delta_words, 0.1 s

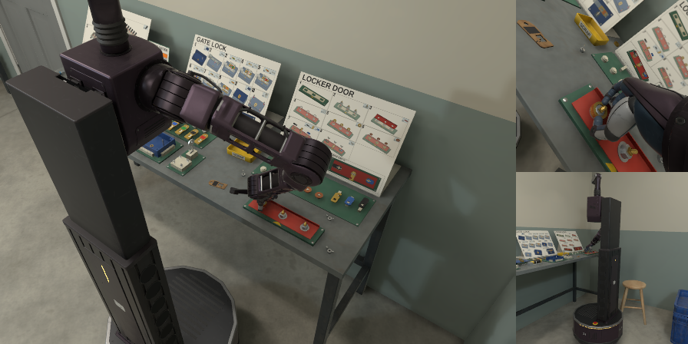R 19 981 898, 0 100 0, 28 0 96, 13, tips 14 21 91, 15 57 92, 5 37 53, -8 35 48, -18 35 43. Base. Camera 1803, 0 68 73, 100 0 0

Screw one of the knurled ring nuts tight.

R left 2 near 1 cw 19 close 13t501510496i502490496m500500500r499501499l500499500 B500500500
